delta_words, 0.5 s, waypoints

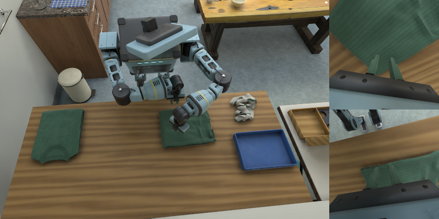R 72 1077 664, 0 100 0, 99 0 11, 28. L 89 1078 463, 0 100 1, 72 1 -70, 28. Base. Camera 1172, 1 87 49, 100 -1 0

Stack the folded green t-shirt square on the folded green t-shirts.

R left 19 down 4 near 10 open 4 L left 17 down 4 near 16 cw 29 open 4 B500500500
